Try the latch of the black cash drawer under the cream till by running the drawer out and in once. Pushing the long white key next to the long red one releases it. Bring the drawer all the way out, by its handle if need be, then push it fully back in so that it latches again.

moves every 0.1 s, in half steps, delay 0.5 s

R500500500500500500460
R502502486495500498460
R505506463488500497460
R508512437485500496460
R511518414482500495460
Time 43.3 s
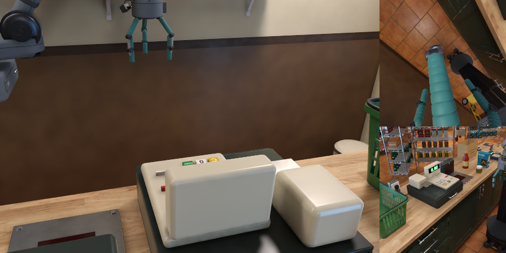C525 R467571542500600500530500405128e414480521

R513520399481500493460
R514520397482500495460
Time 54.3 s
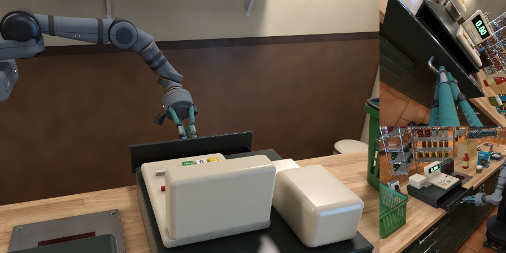C525 R504623481526542413512409460017e446549532

R513498457
R509498472
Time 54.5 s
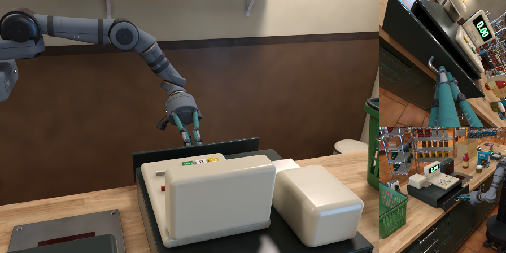C525 R507623471526542413512409460017e449548525

hold
hold
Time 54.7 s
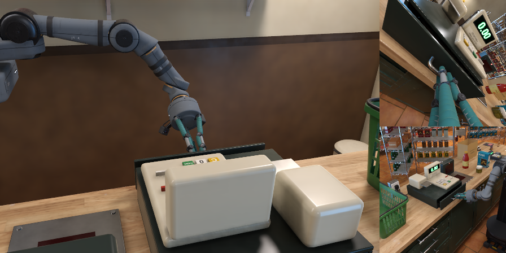C525 R510623462526542413512409460017e451548519

R504498494500500500510
R502498499500500500517
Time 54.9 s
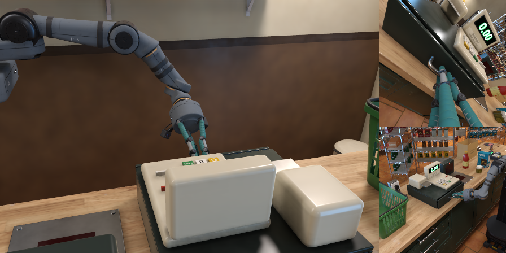C525 R511623457526542413512409460017e452549515

hold
hold
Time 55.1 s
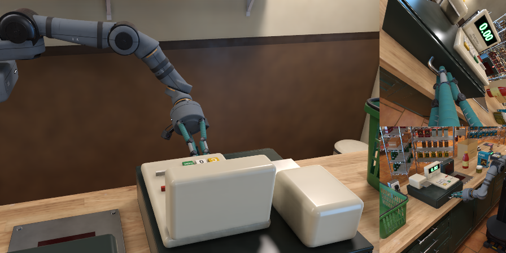C525 R512623456526542413512409460017e452549514

hold
R499500503500500500516
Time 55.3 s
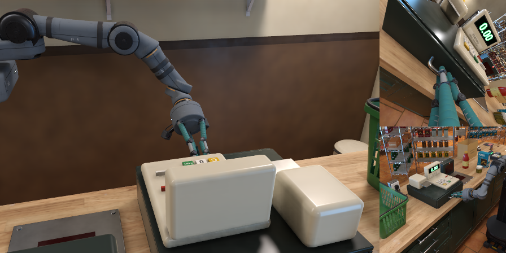C525 R512623456526542413512409460017e452549514

R497496508
R495492518500500500540
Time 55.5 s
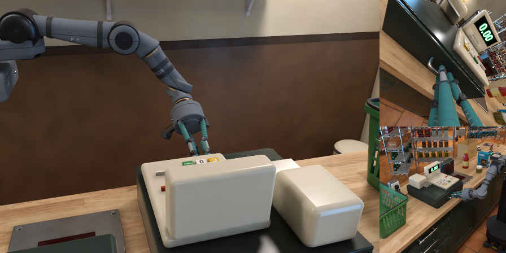C525 R512622456526542413512409460025e452549514

R490486531500500500540
R487478543500500500540
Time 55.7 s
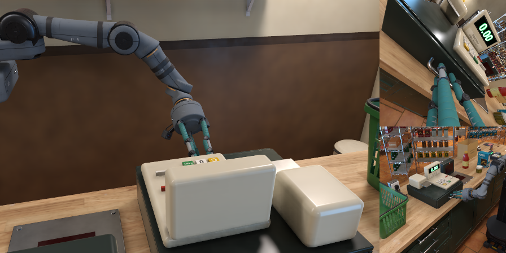C525 R512622456526542413512409460034e452549514

R483468554500500500540
R482462561500502500540
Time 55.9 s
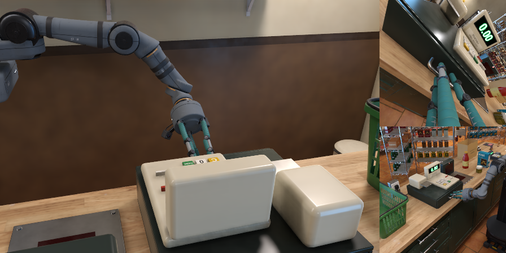C525 R512622456526542413512409460041e452549514

R481458564500502500540
R481456564500502500539
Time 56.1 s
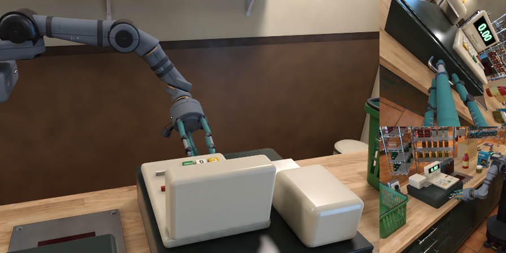C525 R511621459526542413512409460057e452548515

R482454561
R481454559
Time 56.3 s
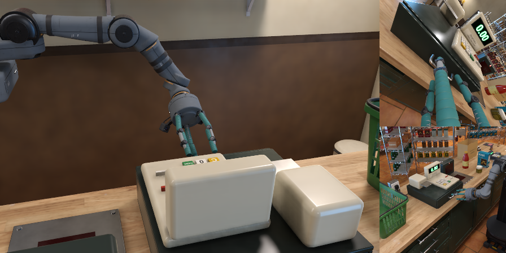C525 R510618464527542413512409459075e451545518

R483456554
R485460549498500501500
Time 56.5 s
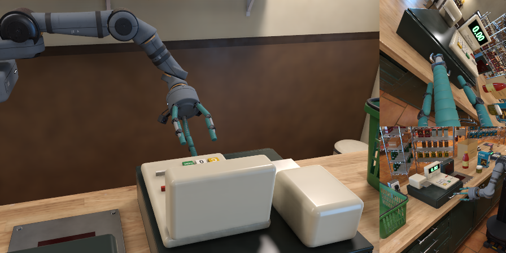C525 R508614471526543413512409459093e450540523

R489468538
R493476528
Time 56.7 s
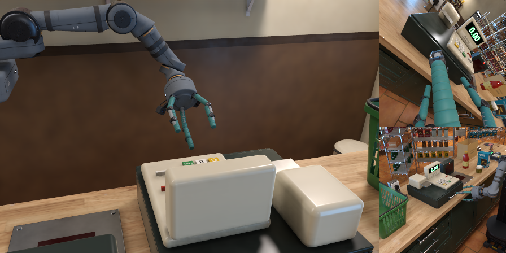C525 R505609478526543413512410459111e448536528

R497488512
hold
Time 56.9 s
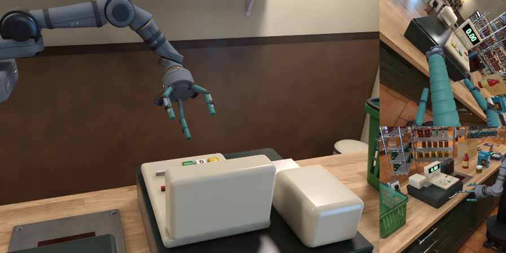C525 R503604484526543413512410459128e445532533

hold
hold
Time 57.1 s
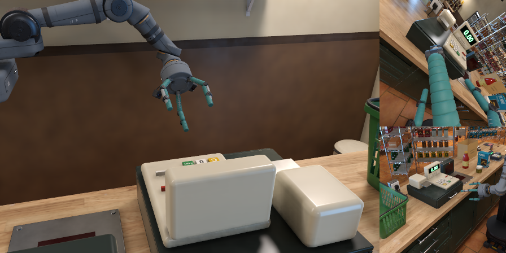C525 R502600490527542413512409459128e443529536

hold
hold
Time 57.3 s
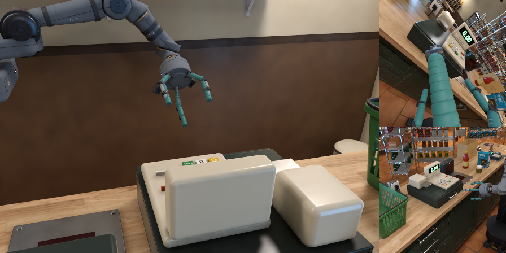C525 R501597492526542413512409460128e442527538

hold
hold
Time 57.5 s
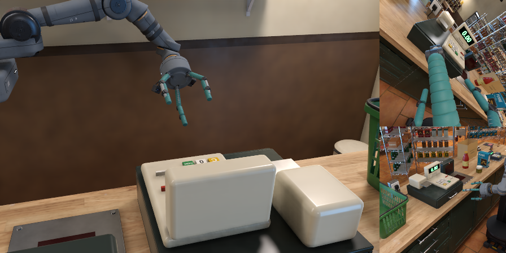C525 R501597492526542413512409460128e442527538

R500502500
hold
R500500500
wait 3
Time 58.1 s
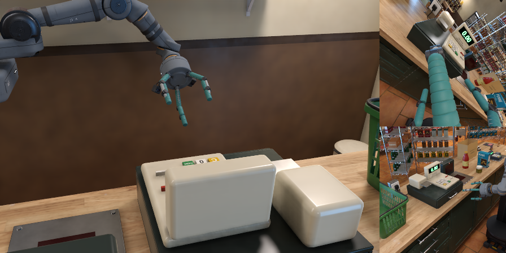C525 R501597492526542413512409460128e442527538

hold
hold
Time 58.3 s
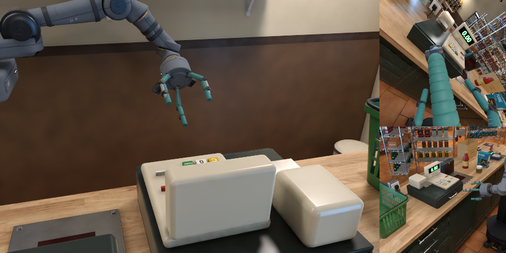C525 R501598492526542413512409460128e442527538

hold
hold
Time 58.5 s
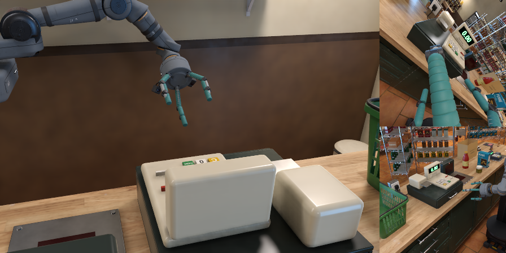C525 R501598492526542413512409460128e442527538

hold
hold
